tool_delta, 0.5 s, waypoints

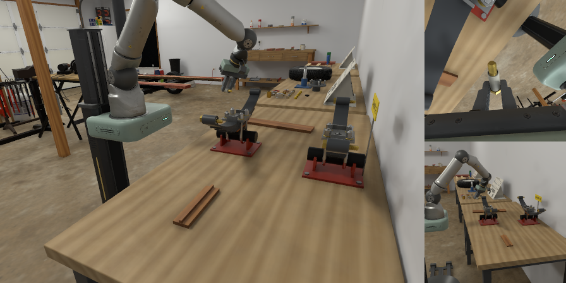R 54 205 1124, -33 87 36, -93 -23 -29, 18. Base. Camera 1216, -1 37 93, 100 3 0

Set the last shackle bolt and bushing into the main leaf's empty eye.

R436445514482502424482 B500500500
